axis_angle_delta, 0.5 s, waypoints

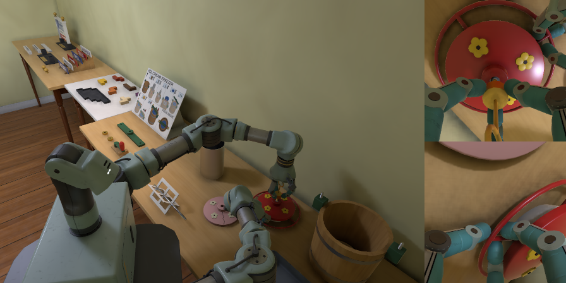R 543 233 21, 49 30 -82, 70 44 57, 14, tips 0 -14 146, 13 7 147, -13 8 147. L 625 282 101, 0 0 -100, -88 -48 0, 24, tips 0 20 146, 16 -10 146, -18 -10 146. Base. Camera 226 -457 869, 15 82 -56, 99 -16 2

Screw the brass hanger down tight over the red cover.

right position: 0.0 0.0 0.0; gripper: 1.4; thumb: 0.0 -0.2 0.0; index: 0.0 0.1 0.0; middle: 0.1 0.0 -0.1
left position: 0.0 -0.1 -1.7; rotation: 0.00 0.00 1.00 48.8; gripper: 0.9; thumb: 0.0 -0.2 -0.1; index: -0.3 0.2 -0.1; middle: 0.3 0.2 -0.1
base: 0.0 0.0 0.0
